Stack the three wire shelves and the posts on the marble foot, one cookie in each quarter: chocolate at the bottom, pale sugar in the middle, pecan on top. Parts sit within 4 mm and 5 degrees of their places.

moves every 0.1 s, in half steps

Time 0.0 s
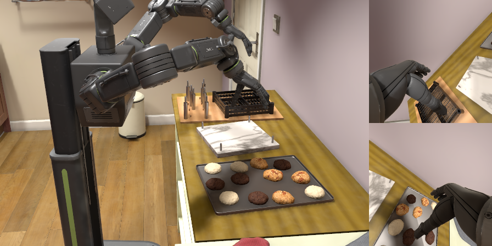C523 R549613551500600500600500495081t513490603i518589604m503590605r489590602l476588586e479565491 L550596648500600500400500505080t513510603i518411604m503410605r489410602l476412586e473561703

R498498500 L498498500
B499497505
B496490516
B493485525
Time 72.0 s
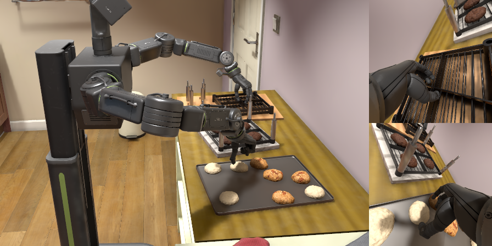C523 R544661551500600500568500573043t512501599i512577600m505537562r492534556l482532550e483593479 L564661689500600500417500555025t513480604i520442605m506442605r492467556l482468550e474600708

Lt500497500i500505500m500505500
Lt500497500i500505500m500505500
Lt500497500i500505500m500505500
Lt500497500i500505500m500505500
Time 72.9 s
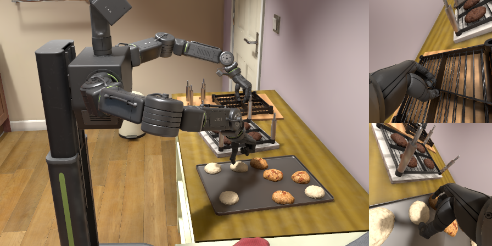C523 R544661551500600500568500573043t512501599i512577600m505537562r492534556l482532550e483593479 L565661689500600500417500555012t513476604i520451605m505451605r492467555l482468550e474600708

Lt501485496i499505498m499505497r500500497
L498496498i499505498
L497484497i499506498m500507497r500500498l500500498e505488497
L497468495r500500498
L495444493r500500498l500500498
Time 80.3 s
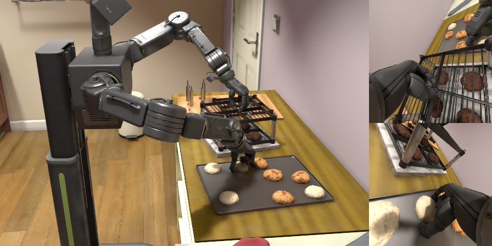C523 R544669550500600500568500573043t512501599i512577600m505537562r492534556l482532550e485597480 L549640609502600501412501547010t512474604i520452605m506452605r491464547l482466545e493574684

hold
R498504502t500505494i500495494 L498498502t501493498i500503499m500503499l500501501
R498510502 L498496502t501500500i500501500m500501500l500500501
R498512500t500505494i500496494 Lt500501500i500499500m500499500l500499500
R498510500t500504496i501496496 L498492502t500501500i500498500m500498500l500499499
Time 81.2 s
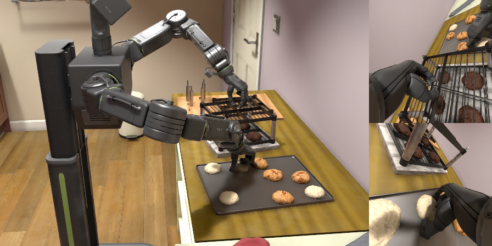C523 R544671550500600500568500573034t513507594i513571594m505537561r492534555l482533549e485597480 L547635611502600501411501546019t512478604i520447605m506446606r491464547l482466545e490573687

R496498501t500506499m500500497l501500498 L450464604500492500500r500501504l500500502
R496492501i500495498m500500497r500500498l500500498 L441478618500490502500r500502506l500500502e408514590
R498478502r500500498l500500498 L437488625500488502500
R499458504 L435494627500488502500r500501504
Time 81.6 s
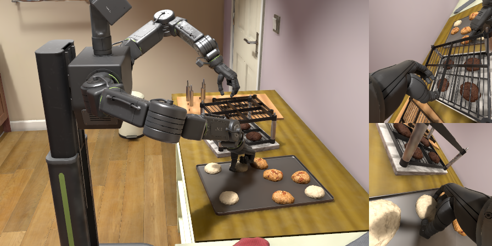C523 R544670550500600500568500573033t513508593i512570593m505537557r492534552l482533547e485597480 L539630630502600500409502541026t512480604i520441605m505442606r491466553l482466548e475575702

R500430516i501495499m500500498r500500498l500501499e501466504 L435498627500490502500l500500501
R503408531e508456512 L435502627502490502500
R506394548500502500500e516448522 L435506627500490502500
R509388561500504500500r500501499l500501499e525448534 L435510627502490502500
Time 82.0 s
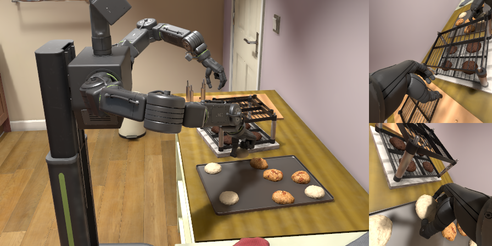C523 R544657555500600500569500573033t513508593i513570593m505537555r492534550l482533546e485590481 L528630652502600500406501535026t512480604i520441605m505442606r491467555l481466549e454587716

R510390574500504500500e531446544 L435516627500490502500
R512394583500504500500e537446555 L437520627502488502500
R515414598500506500500e545448572 L437522625502488502500
R516436610500506500500e553458586 L438524623502490502500e389584492
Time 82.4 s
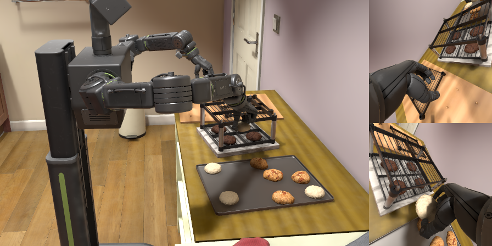C523 R547639568500600500571500571033t512508593i513570593m505537555r492535549l482534545e491581490 L518633673501600500404501529026t512480604i520441605m505442606r491467555l481466549e433605720

R518462623500506500500e557470601 L438524619500490502500e398560481
R519482627502506500500e558480609 L442522614502490502500e406534481
R520494631502508498500e554488617 L452516594502492502500e428520484
R522498632502508498500e548494623 L464510568502494502500e451506489
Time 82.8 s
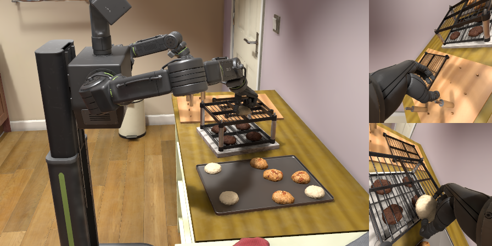C523 R550634590499600500573501568033t512508593i513570593m505537555r492535549l482534545e501577507 L509637692501600499403501524026t512480604i520441605m505442606r491467555l481466549e417614717

R522498632500508498500e541500628 L479506538e473500494
R520498631500506498500e533508628 L490502516502498500500
R519500625502506498500e524512624
R517506615502506498500e515516618
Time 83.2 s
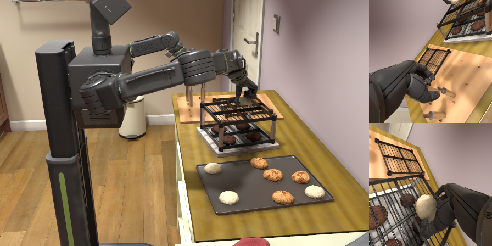C523 R554634612499600499576501565033t512508593i513570593m505537555r492535549l482534545e507577529 L506638697500600500403500522026t512480604i520441605m505442606r491467555l481466549e413614716

R513512587t501505499i500495499 L497498497
R508518557500504498500
R504514528
hold
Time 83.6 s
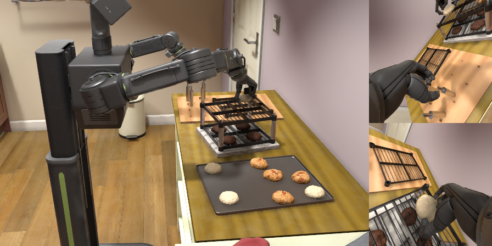C523 R556637625499600500577501563033t513508593i512570592m505537555r492535549l482534545e508580542 L506638697500600500403500522026t512480604i520441605m505442606r491467555l481466549e413614716

hold
R498500498
hold
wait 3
R497498493 L499498496
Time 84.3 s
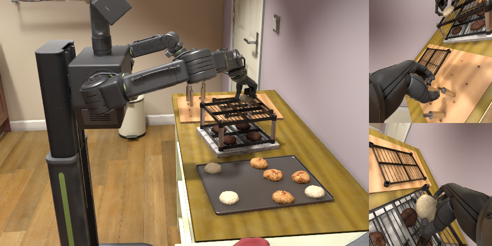C523 R557637625500600500578500563033t513508593i512570592m505537555r492535549l482534545e508580542 L506638697500600500403500522026t512480604i520441605m505442606r491467555l481466549e413614716

hold
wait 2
L497498497
hold
hold
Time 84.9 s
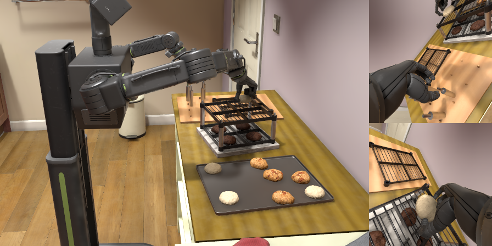C523 R556637625500600500578500563033t513508593i512570592m505537555r492535549l482534545e508580542 L506638697500600500403500522026t512480604i520441605m505442606r491467555l481466549e413614716

R498512498 L497510497
R498524498 L497522497
R498532498 L498538498
R498528500 L498546498
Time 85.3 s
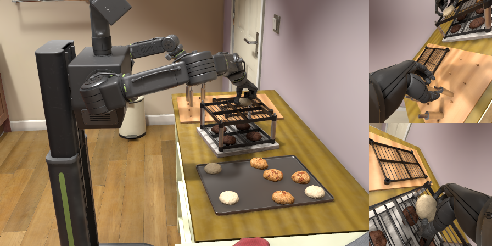C523 R557641625500600500578501563033t513508593i512570592m505537555r492535549l482534545e508582542 L506642697500600500403500523026t512480604i520441605m505442606r491467555l481466549e412615715

R498518500 L498550498
L497548497
R497502497 L497540497
L497530497
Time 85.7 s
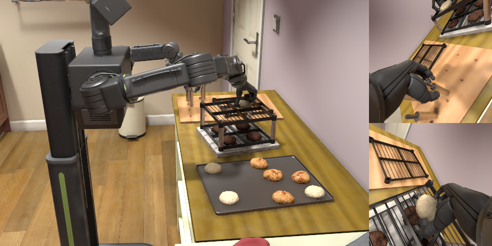C523 R557643625500600500578500563033t513508593i512570592m505537555r492535549l482534545e509583542 L506650697500600500403500522026t512480604i520441605m505442606r491467555l481466549e411615715

L498516500
hold
hold
L498500498
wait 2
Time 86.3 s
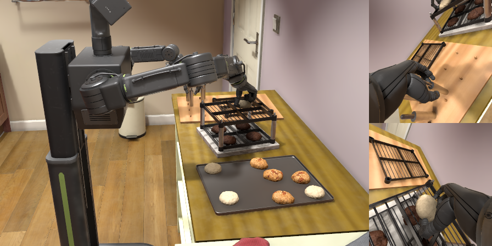C523 R557643625500600500578501563033t513508593i512570592m505537555r492535549l482534545e509583542 L506652697500600500403500522026t512480604i520441605m505442606r491467555l481466549e410614715

R498498498t500502500i501497500 Lt500495500i500505500m500506499l501501501
R498496498t499500500i500499500 L498500498
R498494498t500499501i500501501 Lt500495500i500505500m500506500
R498492498t501498502i500502502 Lt500496500i500506500m500505500
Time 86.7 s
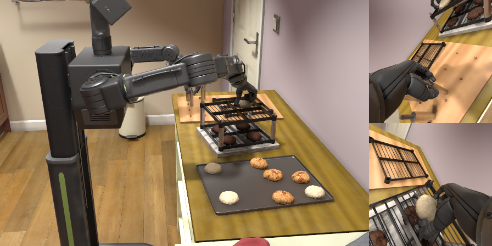C523 R557642625500600500578501563035t513506593i512571593m505537555r492535549l482534545e509583542 L506652697500600500403500522016t513475604i520447605m505448605r491467555l482467550e411614715

R498490498t500498503i500502504 Lt500496500
R498488498t500497504i500503504 Lt500498500
R498476498t500497505i500504506m500500503r500500502l500499502 L497494497t500495499i499502499m500503499
R497460497t500498503m500500505r500498503 L498488498t501490496i499504498m500505497r500500498l500500498
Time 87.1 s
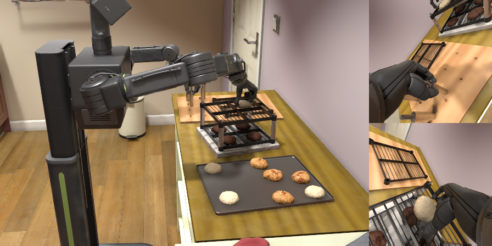C523 R557640625500600500578501563041t513503599i512576599m505537556r492535550l482534546e509582542 L506652697500600500403500522012t513474605i520450605m505449606r491467555l482467550e410614715

R491434486t499498502i500502502m500500505r500498503l500499503e491464486 L498474498t501485495i499506498m500507497l501500498
R484418470500498500500m500500504r500499503l501499502e487454466 L504460493r500500497e514500503
R469432436502496500500m500500503l501499502e485454431 L515440481500502500500i499506498m499508497l501500498e532490511
R455460406500494500500l500500501 L532424466500504500500r500500498e553480518
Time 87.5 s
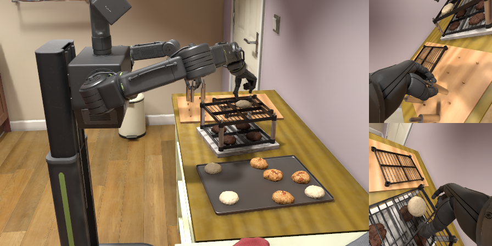C523 R554628619500600500577500564043t512501600i512577600m505537562r492533554l482532548e507575536 L508645695500600500403500523010t513473604i520451605m505450605r491467552l483467547e412614716

R446488383500494500500r500500501l500500501 L553422446502508500500r500500498l500500498
R442504376500494500500l500500501 L569426431502510500500r500500498l500500498
R440512374500494502500r500501501 L579440421500512500500
R440514376500494502500l500500501 L582448416500512500500r500500498l500499498
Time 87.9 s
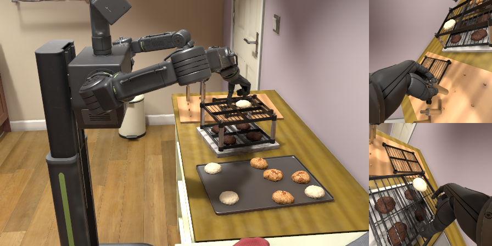C523 R545629598501600501575499567043t512501600i512577600m505537562r492534555l482532549e502572515 L520634684499600500404499529009t513473604i520451605m505450605r492467550l482467545e428606719

R440516376500494502500e447508380 L585452414500512498500
R440516374500494502500e438514382 L585454412500512498500
R440520374500492502500e430522384 L585454412498512498500r500499499l500499499
R439528378500492502500e424532389 L585454412500512498500
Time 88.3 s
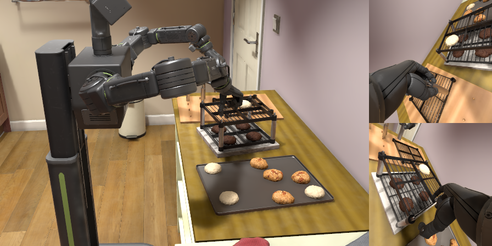C523 R535632577501600501572499569043t512501600i512577600m505537562r492534555l482532550e492574494 L534626670499600500406499535009t513473604i520451605m504450605r492466549l482466544e448594718

R443548387e428542402 L588456411500512498500
R449570396500494502500 L589460411500512498500
R455590408 L589468411498512498500r500499499l500499499
R461600418500496502500 L589474413498512498500e603454433
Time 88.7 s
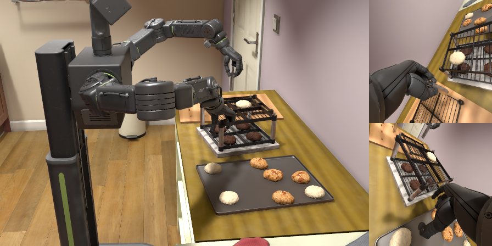C523 R527643560500600501570499571043t512501600i512577600m505537562r492534555l482532550e480583478 L550620655499600500409499542009t513473604i520451605m504450605r492466548l481465543e467584710

R463602426498496502500 L586480417500512498500
R465596435 L579486423500512498500
R473576449 L561490438t500487495r500499499
R479554465500498500500 L545494457498506498500
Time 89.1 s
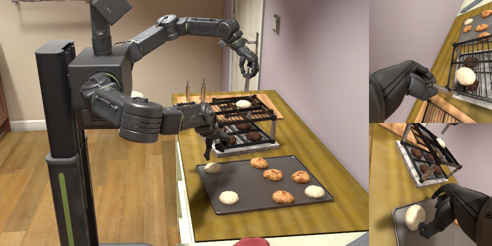C523 R522659550500600501569500573043t512501600i512577600m505537562r492534555l482532550e471592471 L563617642499600501412499548009t513472604i520451605m504450605r492465547l481464543e481579699

R486530480 L524498477
R492514492
hold
hold
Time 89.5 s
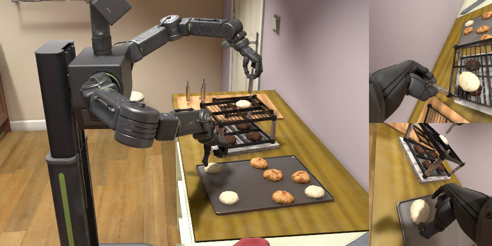C523 R521662548500600501568499573043t512501600i512577600m505537562r492534555l482532550e469595469 L565618640500600500413500548009t513472604i520451605m504450605r492464547l481464543e484579696

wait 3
R500498502 L498498502
R499498504 L497498503
Lt499487496m500508496
hold
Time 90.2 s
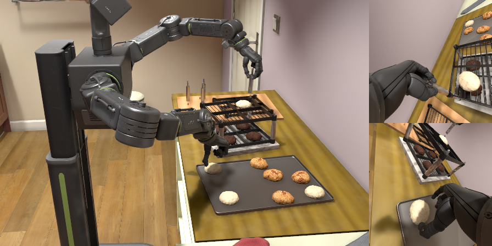C523 R521662548500600501568500573043t512501600i512577600m505537562r492534555l482532550e469594469 L565618641500600500413500548009t512472604i520451605m504450605r492464547l481464543e484579696

hold
hold
R498508500 L498500502501500496500
R498520502 L497504503499500494500
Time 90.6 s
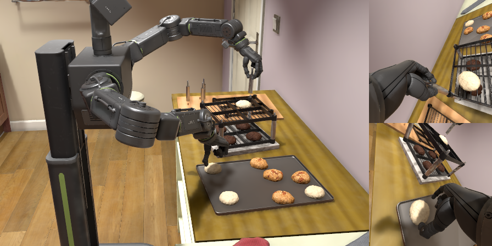C523 R521662548500600501568500573043t512501600i512577600m505537562r492534555l482532550e470595470 L565618641500600500413500548009t512473604i520451605m505450605r492464547l481464543e484579696

R498530502498500500500e515504507 L497510503499500494500
R496534501 L497514503499500494500
R498532502 L498516502
R498526500 L498518502
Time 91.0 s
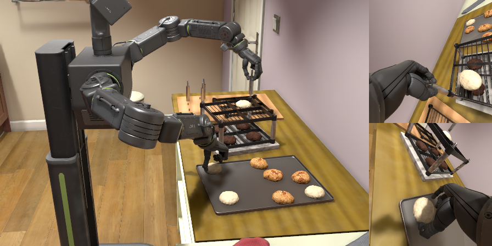C523 R521667549500600500568500573043t512501600i512577600m505537562r492534555l482532550e472596470 L565620641504600500413503548009t512473604i520451605m505450605r492464547l481464543e483580698

R498516500 L498520500
L496522499
hold
hold
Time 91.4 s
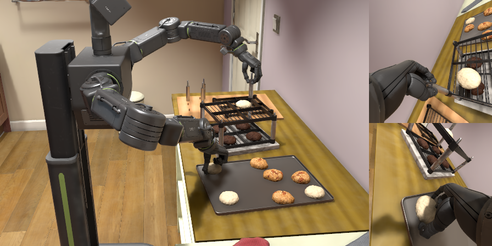C523 R521669548500600500568500573043t512501600i512577600m505537562r492534555l482532550e472597471 L565623641504600500413504548009t511473604i520452605m505450605r492464547l481464543e483582698

hold
Lt502487496i499504499m500509496
L498500502
hold
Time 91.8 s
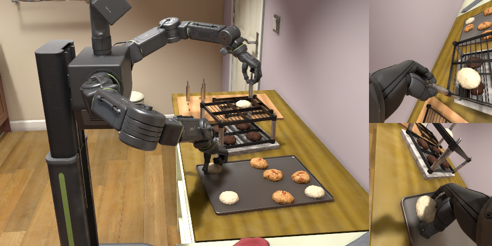C523 R521669548500600500568500573043t512501600i512577600m505537562r492534555l482532550e472597471 L565623641504600500413504548009t512472604i520451605m505450605r492464547l481464543e483582698

hold
R498506502t500502498i500497497 L498498500t500490497m500507497
R498512502t500505494i500495494 L498496500t500497499i500501499m500502499
R498514500i500495494 L498494500t500501500i500499500m500499500
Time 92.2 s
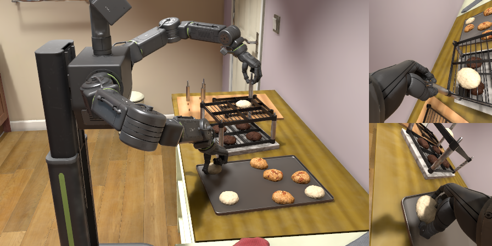C523 R521670549500600500568500573039t512503598i512574597m505537562r492534555l482532550e472597471 L565623641504600500413504548010t512473604i520451605m505449605r492464547l481464543e483582698

R498510500t500504495i500496494 L498492500t500501500i500498500m500499500
R498506500t500501501i500499501 L498478500t500502500i500498500m500498500
Rt501503503i501496502m500500499r500500499l500500499 L498458502t500502500i500497500m500498500
Rt501505503i501496502m500500498r500500497l501500498 L495426503t500506500i500493500m500494500r500501501l500501501e495470493
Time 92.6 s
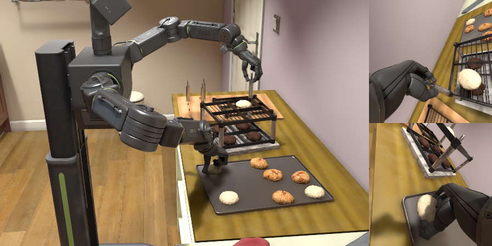C523 R521671549500600500568500573036t512506595i512572595m505537562r492534555l482532550e473598471 L565620641504600500413504548015t512475604i520448605m505447605r492464547l481464543e483581698

R498502500t501505501i501494499 L492408510t500505500i500493500r500502503l501502504e491464494
R498500498t501505500m500500497l501500498 L471426539500496500500r500501505l500501503e470476516
R498494498m500500497r500500498l500500498 L450462569500494502500l501501504
R498480500i500496499r500500498 L434504594500492502500r500500502l500501503
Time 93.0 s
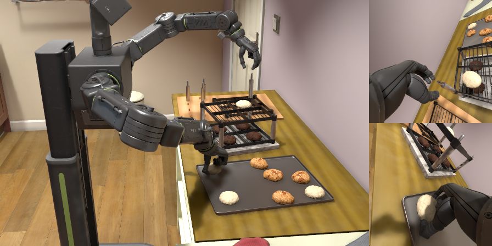C523 R521671548500600500568500573035t513506595i513571595m506537558r492534552l483533547e473597471 L561608647504600500412504547025t512480604i520442605m505442605r492466551l482466546e478577701

R497460503 L427532605500490502500r500499503l501501503
R498430508m500500498r500501498l500501499 L425548608500490502500
R500404516500498500500e496456501 L423556606500490502500r500500502
R503388531500494500500e510448512 L424558604501490504500r500500501l500500501
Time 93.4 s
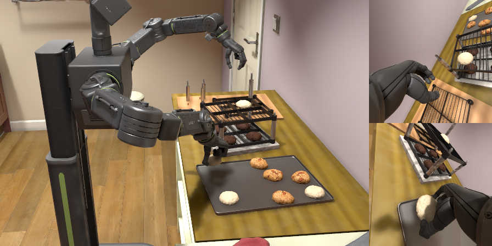C523 R522661550500600500568500573035t513506595i512571594m506537556r492535550l482533546e471594470 L549615665504600500409503542026t512480604i520441605m505442605r492465554l482467549e463585712

R506384548500490500500e523438524 L425558604501490504500
R506386563500488500500l500501499 L425558604501490504500r500501501
R508390574500486500500 L425556606500490502500
R511404589500484500500 L425556604500492502500
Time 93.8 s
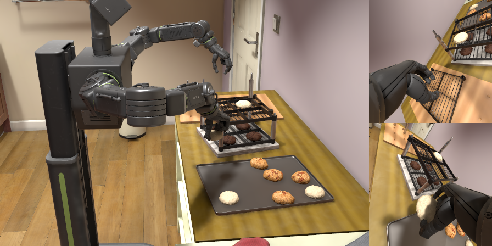C523 R523642559500600500563500577035t513506595i512571594m506537555r492535549l482534545e476583475 L537625682502600500407502536026t512480604i520441605m505442605r492466555l482467550e446595718

R514424603500482500500 L425554604500492502500
R517454617502480500500e578454589 L429554599501492504500
R517480625502478500500 L434550592501490504500
R518496629502478500500t499505500 L447540572
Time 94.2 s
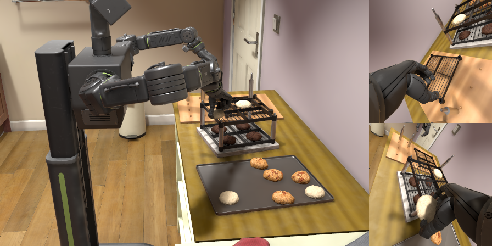C523 R526632578500600499554501584035t513506595i512571594m506537555r492535549l482534545e488575489 L525634700501600500405501532026t512480604i520441605m505442605r492466555l482467550e431604720

R518506631502478498500 L460528552502494502500e460528495
R518508631502478498500 L475514527
R518510629502478498500e561508620 L489504512
R517510625502478498500e552516616 L496500501500500500500
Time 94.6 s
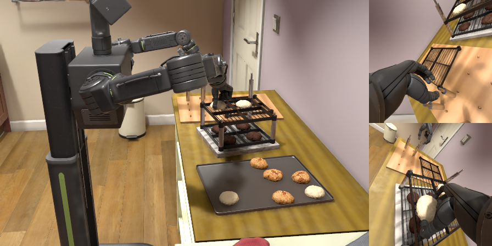C523 R529633600499600499543501590035t512506596i512571594m506537555r492535549l482534545e500575508 L520638707500600500404500529026t512480604i520441605m505442605r492466555l482467550e425607719

R517514615502480498500e542522606
R511518587502484498500
R508522555502490498500
R503518525
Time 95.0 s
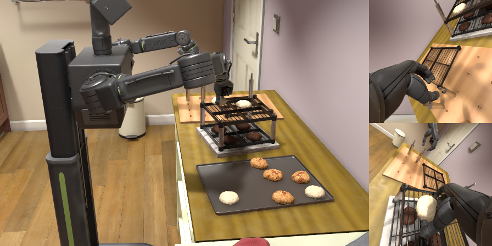C523 R532636617499600499533501594035t512506596i512571594m506537555r492535549l482534545e506578524 L520638707500600500404500529026t512480604i520441605m505442605r492466555l482467550e425607719

R500510508
hold
hold
L498498500
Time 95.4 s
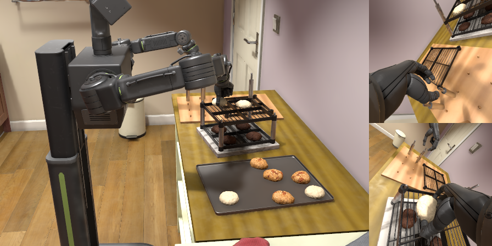C523 R532637618500600500533500594035t512506596i512571594m506537555r492535549l482534545e507579525 L520638707500600500404500529026t512480604i520441605m505442605r492466555l482467550e425607719

hold
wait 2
R499498496 L499496496
hold
R497500495
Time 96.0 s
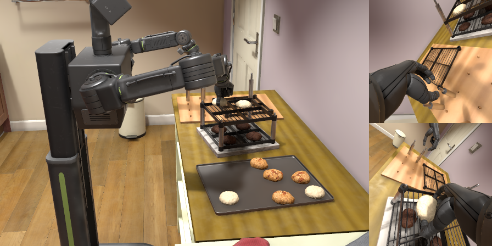C523 R532637618500600500533500594035t512506596i512571594m506537555r492535549l482534545e507579525 L520638707500600500404500529026t512480604i520441605m505442605r492466555l482467550e426607719

R497500495
hold
R498498498 L497498497
hold
R498504500 L497504497
R496516499 L497516497
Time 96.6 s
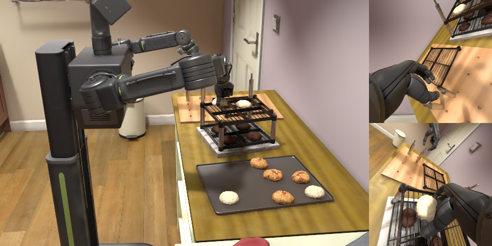C523 R532637618500600500533500594035t512506596i512571594m506537555r492535549l482534545e507579525 L520638707500600500404500529026t512480604i520441605m505442605r492466555l482467550e425607719

R497526497 L495530495
R497530497 L495544497
R498524498 L497550497
Rt501505499i501496500 L498550498
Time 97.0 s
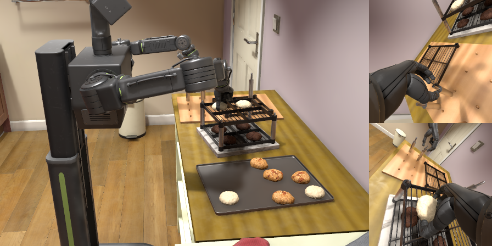C523 R532642618500600500533500594035t512506596i512571594m506537555r492535549l482534545e507582525 L520644706500600500404500530026t512480604i520441605m505442605r492466555l482467550e424608719

L498546498
L497536497
L497524497
L498512498
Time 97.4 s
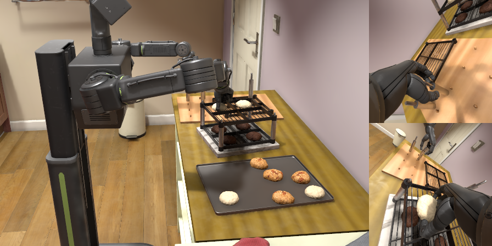C523 R532643618500600500533500594035t512507595i513571594m506537555r492535549l482534545e508582525 L520651706500600500404500530026t512480604i520441605m505442605r492466555l482467550e424608719

hold
hold
hold
Rt500503500i500496500 Lt500498501i500502501m501503500
R497494497t500501500i500499500 L498500500t500493501i500507501m501505500
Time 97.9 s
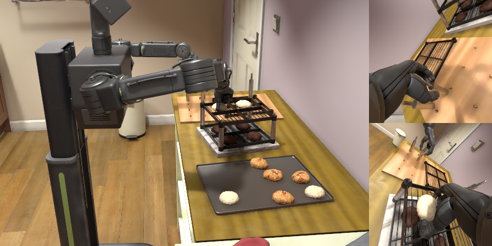C523 R532643618500600500533500594035t512507595i513571595m506537555r492535549l482534545e508582525 L520652706500600500404500529025t512480604i520442605m505442605r492466555l482467550e424608719

R497492497t500500501i500500501 Li500505500m500505500
R498492500t500499502i500501502 Li500507500m500506500
R498492500t500499502i500502503 L497498497t501497499i499504499m500502499
R498488500t500497504i500503504 Lt501492498i499506499m500504499r500500499l500500499
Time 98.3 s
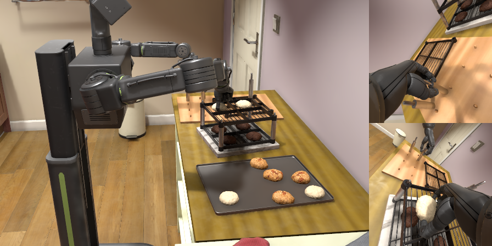C523 R532642618500600500533500594037t512505597i513573597m506537555r492535549l482534545e507581525 L520652706500600500404500529013t512474605i520449606m505448605r492466555l482467550e424608719

R498476498i500504504m500500502r500500501l500500501 L497494497t501486496i499507498m500505498r500500498l500500498
R497462493t500497502m500500504r500499504l500499503e495480497 L498486498t501484494i499508497m499507497r500500497l501500498
R497442477500504500500m500500505e486468479 L498472491t502485495l501500498
R496430454500508500500m500500505r500499504l500500502e479462458 L496458481500504500500i498509497m499508497r500500498l501500498
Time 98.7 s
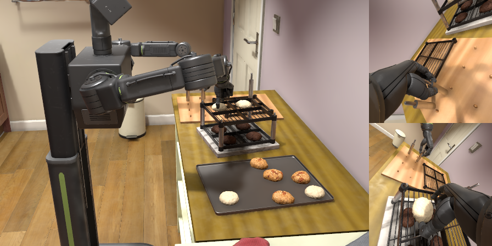C523 R532636617500600500533500594042t512502600i513577601m506537559r492534552l482534547e506578524 L520651706500600500404500529009t512471604i520450605m505449605r492466553l483467548e424608719

R496444419500514500500l500500501e471468430 L496440454500510500500r500500498l500500498
R496470390500518500500r500500502l501499502e463480408 L494426425500516500500r500500498l500500498
R496496372500520500500e458492396 L494422398500522500500
R495508366500522500500 L491424383500526500500m500506497r500500498l500499498
